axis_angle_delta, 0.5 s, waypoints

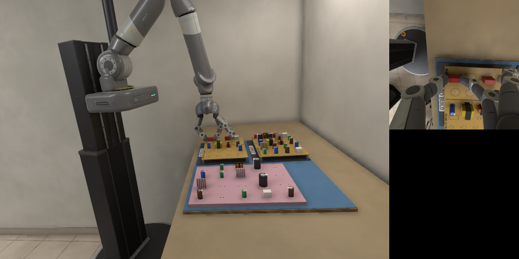R 397 183 60, 0 0 -100, 96 30 0, 24, tips 0 -25 176, 30 112 168, 0 23 178, -30 105 170. Base. Camera 780 -785 381, -42 87 -26, 91 40 -10

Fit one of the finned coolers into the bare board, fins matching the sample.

position: 0.0 0.0 0.0; gripper: 3.1; thumb: 0.0 -0.4 0.0; index: 0.0 0.8 -0.6; middle: 0.0 0.3 0.0; ring: 0.0 1.4 -0.9
base: 0.0 0.0 0.0
